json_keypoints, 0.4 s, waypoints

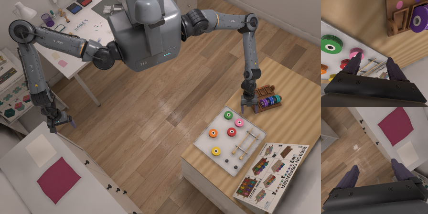R 151 -613 350, 13 -11 -99, -5 -99 11, 94. L 411 489 94, 45 2 -89, 49 83 26, 72. Base. Camera 796 -177 1472, -43 9 -90, 38 92 -9
{"right": {"points": [135.0, -599.8, 468.1, 153.3, -556.5, 343.9, 148.1, -669.7, 355.9]}, "left": {"points": [356.5, 487.2, 201.2, 433.1, 527.7, 106.2, 388.1, 450.8, 82.0]}, "base": [0.0, 0.0, 0.000]}

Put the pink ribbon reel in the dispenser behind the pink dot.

{"right": {"points": [134.9, -599.8, 468.1, 153.2, -556.4, 343.8, 148.0, -669.7, 355.9]}, "left": {"points": [361.7, 442.6, 165.8, 442.8, 463.4, 68.3, 413.0, 376.1, 68.5]}, "base": [0.1, -0.3, 0.000]}
